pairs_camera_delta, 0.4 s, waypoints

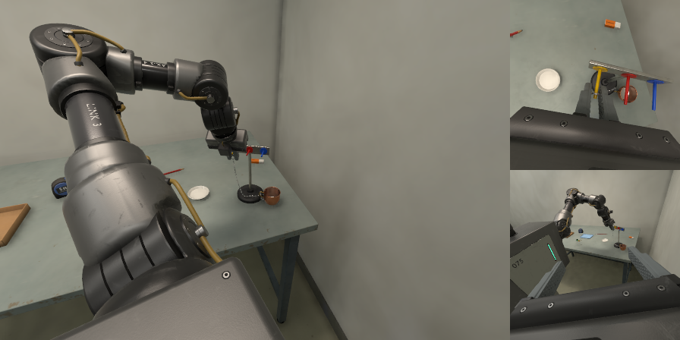R 374 108 84, -72 -24 65, 66 -50 55, 110. L -71 -46 747, 8 44 90, 99 9 -14, 13. Camera 576, 0 -82 -57

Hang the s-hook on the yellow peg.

R: position x=+0 y=+0 z=+0 | L: position x=+3 y=-7 z=+15 rotation rx=+0.1 ry=+0.0 rz=+0.0 grip=-4
